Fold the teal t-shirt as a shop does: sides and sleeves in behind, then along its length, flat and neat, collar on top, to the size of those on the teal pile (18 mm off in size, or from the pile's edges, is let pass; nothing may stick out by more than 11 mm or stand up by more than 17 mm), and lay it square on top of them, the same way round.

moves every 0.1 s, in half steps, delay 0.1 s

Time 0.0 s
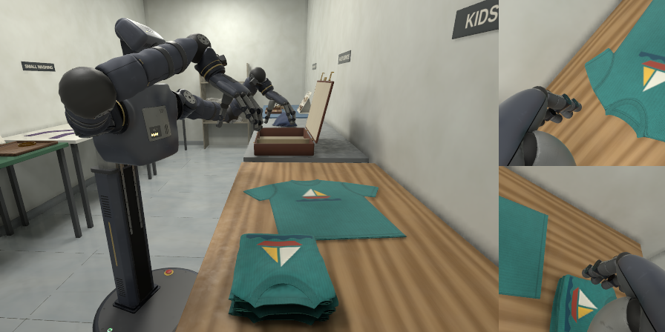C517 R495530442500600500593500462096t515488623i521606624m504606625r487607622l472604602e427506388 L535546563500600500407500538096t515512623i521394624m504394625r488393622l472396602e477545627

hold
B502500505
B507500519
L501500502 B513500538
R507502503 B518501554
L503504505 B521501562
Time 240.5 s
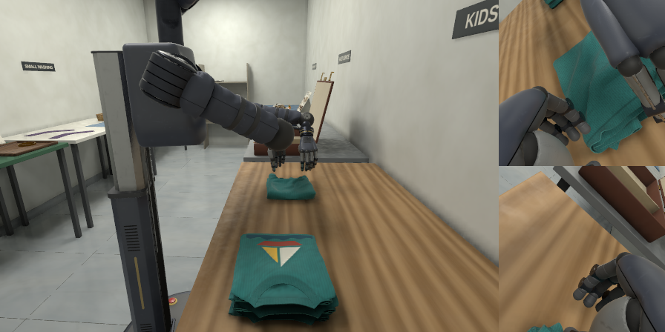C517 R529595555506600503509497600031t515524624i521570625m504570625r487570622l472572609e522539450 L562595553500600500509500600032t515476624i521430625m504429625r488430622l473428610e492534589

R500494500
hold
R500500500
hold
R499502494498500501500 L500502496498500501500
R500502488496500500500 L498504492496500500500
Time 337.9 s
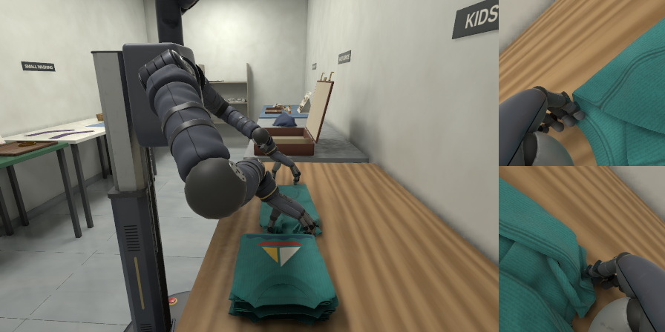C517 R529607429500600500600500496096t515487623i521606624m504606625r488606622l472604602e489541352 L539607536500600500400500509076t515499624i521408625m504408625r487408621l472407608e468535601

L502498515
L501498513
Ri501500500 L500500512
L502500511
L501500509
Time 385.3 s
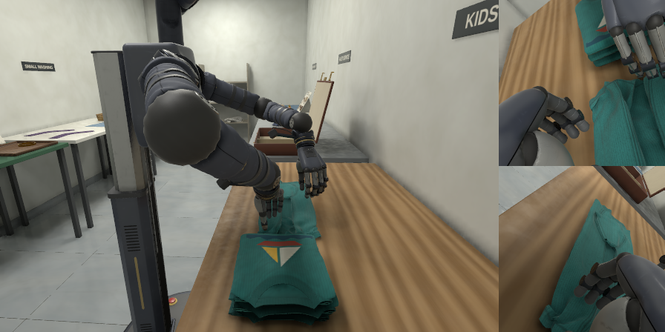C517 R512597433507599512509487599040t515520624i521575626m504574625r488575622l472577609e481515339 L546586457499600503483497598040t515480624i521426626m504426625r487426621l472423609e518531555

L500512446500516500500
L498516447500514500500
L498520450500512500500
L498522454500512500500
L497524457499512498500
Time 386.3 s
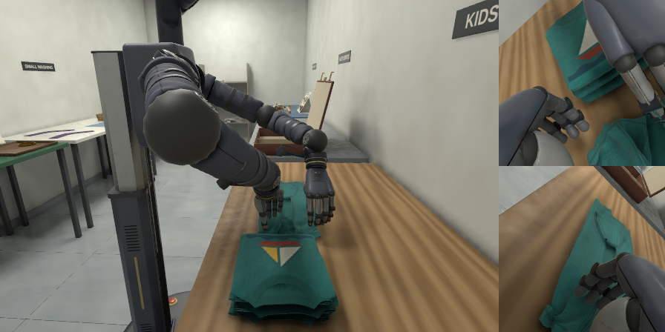C517 R512597433507599512509487599040t515520624i521575626m504574625r488575622l472577609e481515339 L545596432500600504508496600040t515480624i521426626m504426625r487426621l472423609e520537526

hold
L499500503500500500500
L499500503
hold
R500504500 L500504500
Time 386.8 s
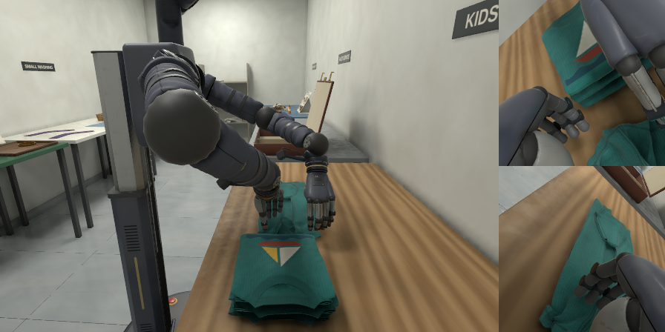C517 R512597433507599512509487599040t515520624i521575626m504574625r488575622l472577609e481515339 L545597430500600504509496599040t515480624i521426626m504426625r487426621l472423609e520538524

R500510500 L500508500
R498514501 L500514500
R497516499 L500516500
R499518498 L500518500e499502498
R500518500 L498520501
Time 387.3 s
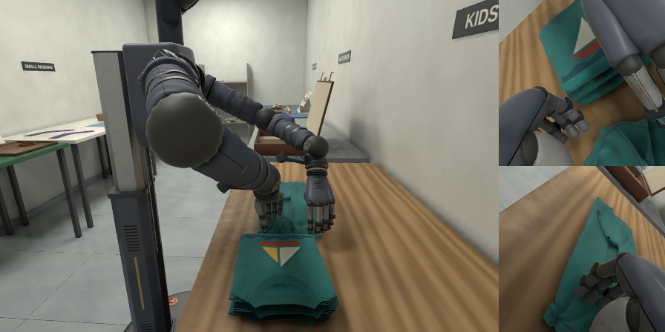C517 R512600433507599512510487599040t515520624i521575626m504574625r488575622l472577609e482516339 L545600430500600504509496599040t515480624i521426626m504426625r487426621l472423609e519539523

R500520500e512504504 L500520500
R500520500 L498520501
R500518500 L499518503
R500516500 L501516502
R500514500 L500514500
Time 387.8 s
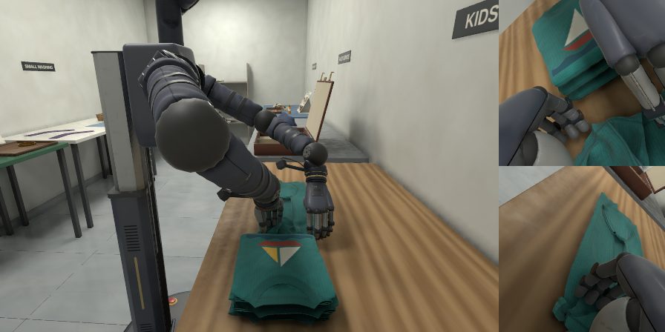C517 R512605433507599512509487599040t515520624i521575626m504574625r488575622l472577609e484518341 L545605430500600504509496599040t515480624i521426626m504426625r487426621l472423609e518541522

R500512500 L500512500
hold
hold
hold
Rt501500500
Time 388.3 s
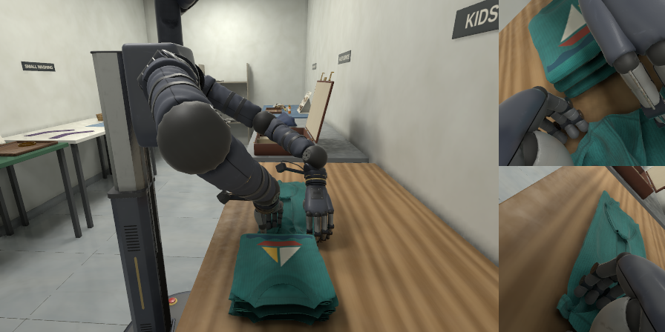C517 R512607433507599512509488599040t514520624i521575626m504574625r488575622l472577609e485519341 L545607430500600504509496600040t515481624i521426626m504426625r487426621l472423609e518542522

L500504500
R500508500498500501500t501499500
R500508500497500502500 Lt500500501
R500508500496500500500i500499500
R500506500m500499501
R500506500498500501500
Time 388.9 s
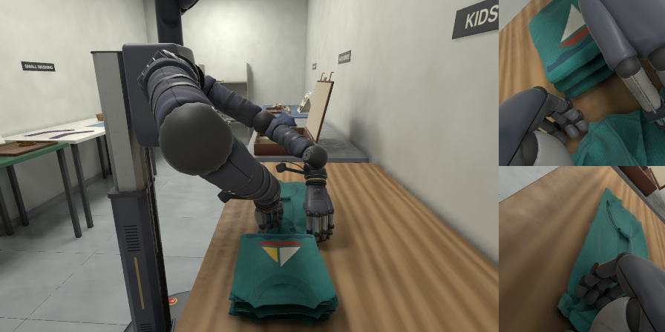C517 R512607433507599509509490599039t515520624i521574626m504574625r488575622l472577609e485519341 L545607430500600504509496599040t515481625i521426626m504426625r487426621l472423609e518542522

Rt501498501r500499499
hold
hold
Rt501499501i500498500m500498500l500498500 Lt500498500i500502500m500501500l500501500
Rt500504500i500494499m500494499r500496500l500494500 Lt500494500i500506500m500505500r500505500l500505500
Rt500505500i500494500
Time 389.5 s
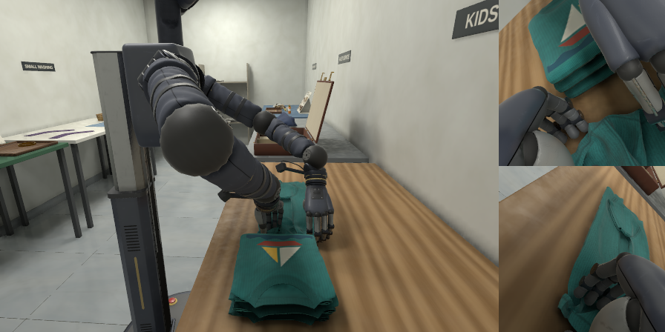C517 R512607433506599508509491599036t515520625i521571625m504572626r488573621l472574609e485520341 L545607430500600504509496599037t515480625i521428626m504428625r487427621l472425609e518541522

Rt500505500i500495500m500494500r500496501l501494500 Lt500493500i500506500m500505500r500505500l500505500
Rt500506500i500496500m500495500r500496501l501495500 Lt500493499i500506500m500505500r500505500l500505500
Ri500495500m500495500r500496500l500495500 Lt500493499i500506500m500505500r500505500l500505500
Rt500507500i500495500m500495500r500495500l500495500 Lt500494500i500506500m500505500r500505500l500505500
Rt500507500i500495500m500495500r500495500l500495500 Li500506500m500505500r500505500l500505500
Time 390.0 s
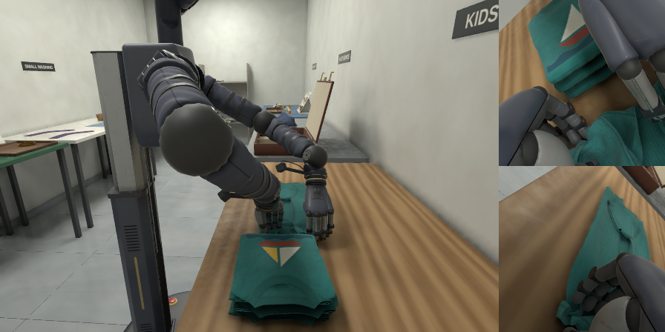C517 R512607432506599508509492599025t515524625i521564625m504564625r488567622l472566609e485520341 L545607430500600504509496599021t515472624i521437626m504435625r487435621l472433609e518541522

Rt500507500i500495500m500495500r500495500l500495500 Lt500496500i500507500m500505500r500505500l500505500
Rt500507499i500495500m500495500r500495500l500495500 Lt501494499i500507499m500505500r500505500l501505500
Rt500508499i500494500m500495500r500495500l500495500 Lt501493499i500507499m500505500r500505500l501506500
Ri500494500m500495500r500495500l500495500 Li500507500m500505500r500505500l500505500
Rt500505500i500494500m500495500r500495500l500495500 Lt500495500m500505500r500505500l500505500
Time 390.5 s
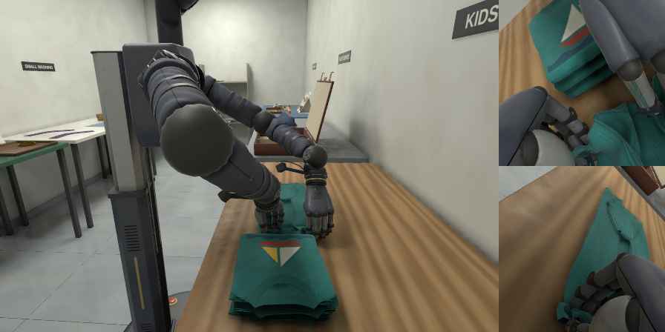C517 R513607433507599508509491599008t515534624i521556626m504557625r487559622l472558609e485520341 L545607430500600504509496599008t515467624i521446626m504443625r487442622l473441609e518541522

Rt500504500i500493499m500495500r500495500l500495500 Lt501500500i500507499m500505500r500505500l500505500
Rt500505500i500493498m500495500r500495500l500495500 Li500507498m500505500r500505500l500505500
Rt500506499m500496500r500495500l500495500 Lt500500499m500505500r500505500l500506500
Rt501507499m500495500r500495500 Li500502499m500505499r500505500
Rt501510497i499496498m500498499r500495500 Lt502482495i499509497m500503498
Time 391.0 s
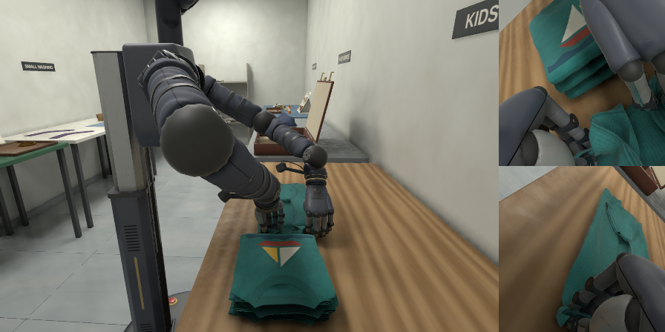C517 R512607433507599509509491599000t514536625i522551625m504550625r487550622l472550609e485520341 L545607430500600503509497600004t514469625i521451625m504451626r487451622l472450610e518542522

Rt503525490i498488495m501495497 Lt504468488i498516493m501505496
Rt505537481i497481491m501491495 Lt505459481i497521490m501508495
Rt506539479i497478490m501490495 Li497522489
hold
Lt505461480i497523488m500511494
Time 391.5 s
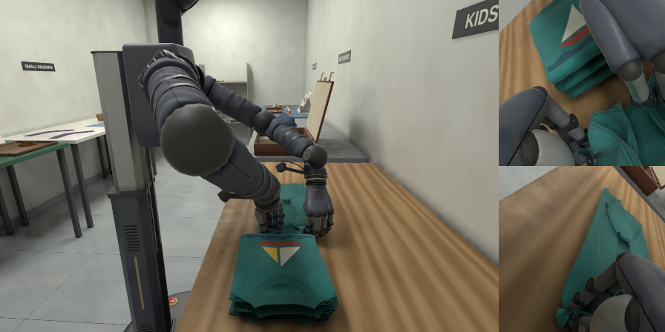C517 R512607433507599509509491599000t514539624i521551626m504550625r487547622l472549609e485520341 L545607430500600503509496600001t515466624i521450626m505450625r487452622l472451609e518542522

R499506498501500502500
Ri498478489
R498506497503500501500
hold
R498506497503500501500
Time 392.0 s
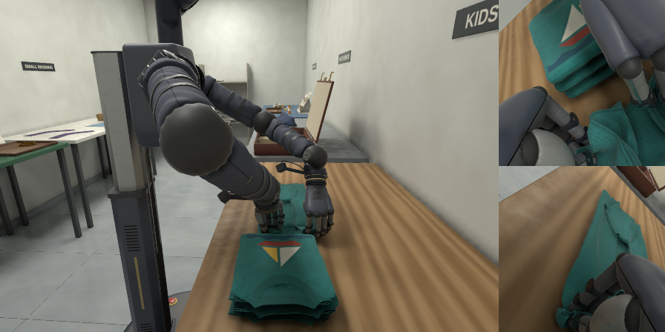C517 R512607433507599511509489599000t514539624i521551626m504551625r487547622l472549609e485519341 L545607430500600503509497600001t515465624i522448626m502450625r487452622l472451609e518542522

hold
R499506498501500502500
R499506498503500501500
R498504497504500502500
hold
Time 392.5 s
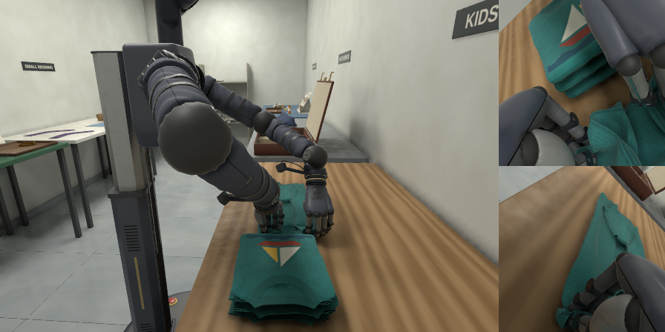C517 R512607433508599513509486599000t514539624i521551626m504551625r487547622l472549609e485519341 L545607430500600503509497600001t515465624i522448626m502450625r487452622l472451609e518542522

R501506497501500502500
R499506498503500501500
R499504498
hold
hold
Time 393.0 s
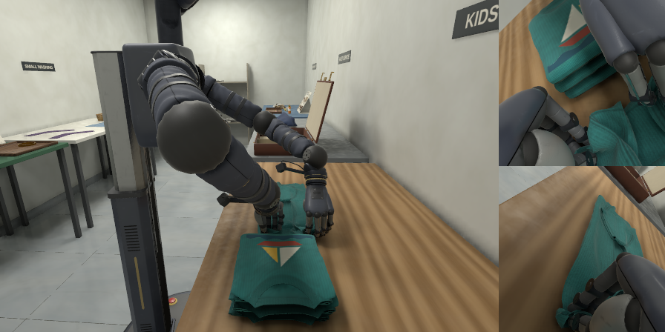C517 R512607433507599515509484598000t514539624i521551626m504551625r487547622l472549609e485519341 L545607430500600503509497600001t515465624i522448626m502450625r487452622l472451609e518542522

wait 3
R498492501498500501500 L500492504
R500482504497500502500 L500480507
R501474509494500501500 L501472509
R500472512 L501470509
R500472512496500500500 L502470511
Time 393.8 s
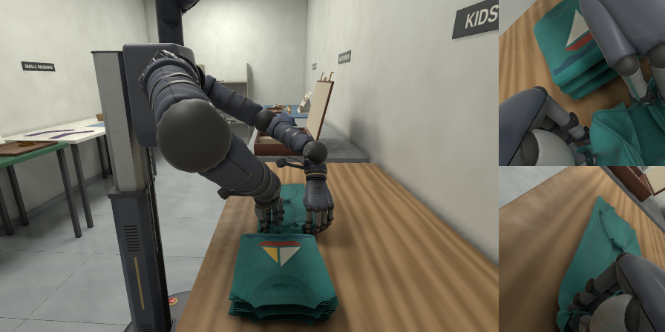C517 R512603434506599512509487599000t514539624i521551626m505551625r487547622l472549609e484518341 L545603431500600503509497600001t515465624i522448626m502450625r487453622l472451609e519540524

R500474512494500501500 L501474513
R502476515 L501474513
R503478517496500500500 L502476515
R501478518496500500500 L501478518498500501500
R501476521496500500500 L501480521
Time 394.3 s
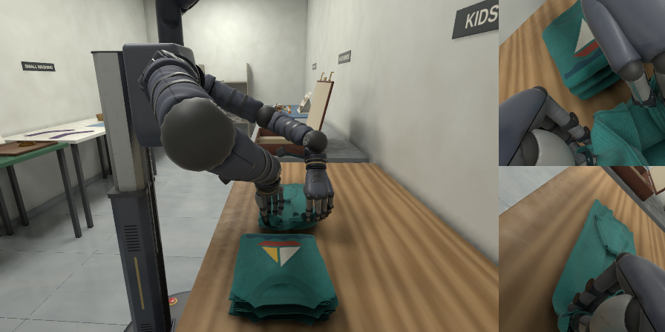C517 R513596438506600508509492599000t514539624i521551626m505551625r487547622l472549609e486518341 L545595435500600503509497600001t515465624i522448626m502450625r487453622l472451609e520537530

R502478522496500500500 L502480522
R502480522 L503480520497500499500e504486526
R501488513497500499500 L501488513
L500496504500500500500
hold
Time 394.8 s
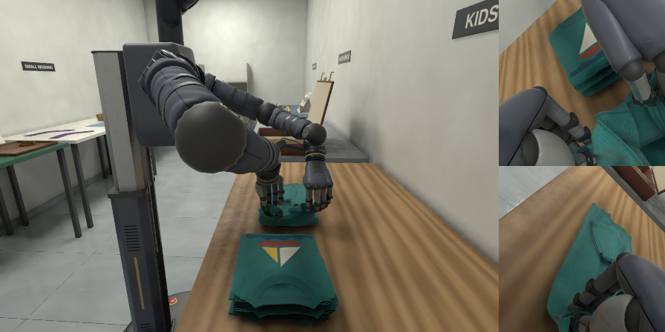C517 R513592442506600505509495599000t514539624i521551626m505551625r487547622l472549609e489519343 L546592439500600501509499600001t515465624i522448626m502450625r487453622l472451609e521535535

R500500500
hold
hold
R500496504 L499496505
R501492509498500501500 L500490512
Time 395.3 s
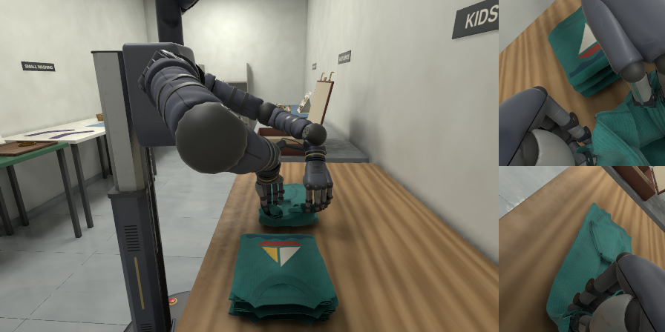C517 R513591442506600505509495599000t514539624i521551626m505551625r487547622l472549609e490519343 L546591439500600502509498600001t515465624i522448626m502450625r487453622l472451609e521535535

R501486513497500499500 L503484517
R501482518496500500500 L504482521498500501500
R502480522496500500500 L502478522
R501478525496500500500 L501476525498500501500
R502476527496500500500 L502474527
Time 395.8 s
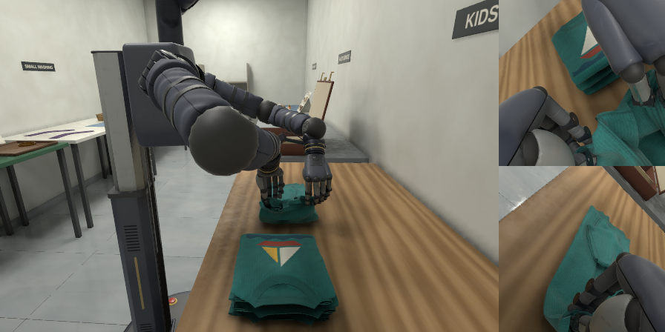C517 R514587447505600501509498600000t514539624i521551626m505551625r487547622l472549609e495521346 L546586445500600501509499600001t515465624i522448626m502450625r487453622l472451609e521533541

R503474528 L502472529
R503470531 L503468531
R501466532 L505466535
R503464536 L503464536
R502464538 L503464536
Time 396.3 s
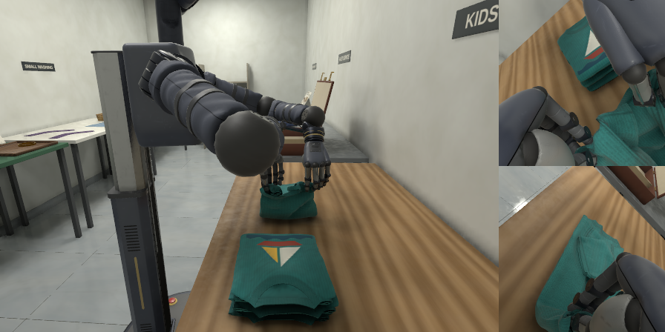C517 R514579454505600500509500600000t514539624i521551626m505551625r487547622l472549609e501523351 L547579452500600500509500600001t515465624i522448626m502450625r487453622l472451609e521530547

R502464541 L503468540
R503466543 L504470542
R504470545e549500545 L504470545e492478537
R504470549 L506472548
R503474552 L505476551
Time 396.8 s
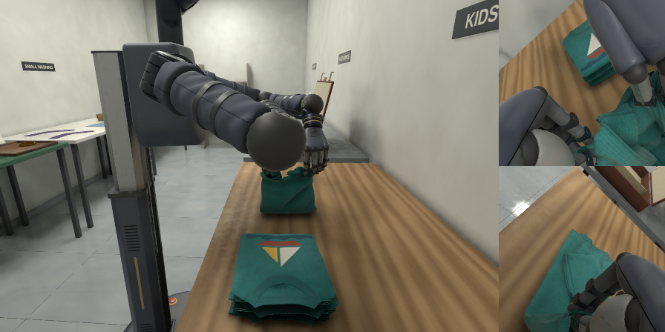C517 R515570465505600500509500600000t514539624i521551626m505551625r487547622l472549609e513524360 L548570463500600500509500600001t515465624i522448626m502450625r487453622l472451609e520525557

R503480552 L505482551
R503490552 L505492551
R503502552 L504504549
R504514549 L504516549
R503522547 L505524546
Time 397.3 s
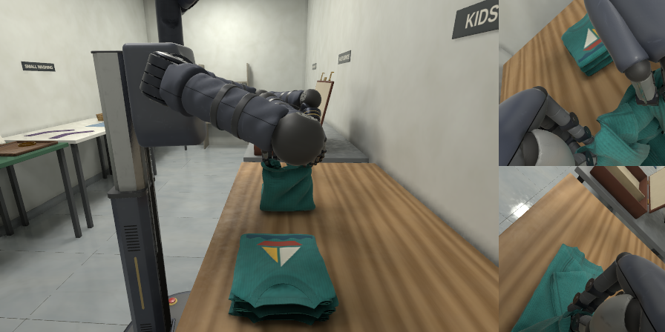C517 R516568481505600500509500600000t514539624i521551626m505551625r487547622l472549609e525528378 L550569478500600500509500600001t515465624i522448626m502450625r487453622l472451609e514524569

R502526546 L504526545
R504524545 L504524545
R504522542 L504522542
R503522540 L505522539e483502522
R504520537 L503520536e483500522
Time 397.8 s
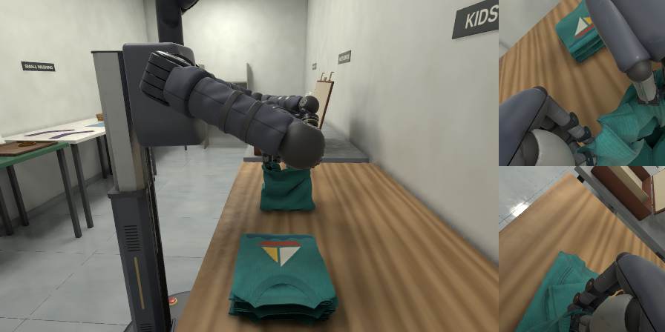C517 R517575492505600500509500600000t514539624i521551626m505551625r487547622l472549609e528534390 L551575490500600500509500600001t515465624i522448626m502450625r487453622l472451609e509526576

R502520534 L504518533e484502519
R503518531 L503518531
R502516529 L503516528
R501516525 L502516527
R502514522 L502514522
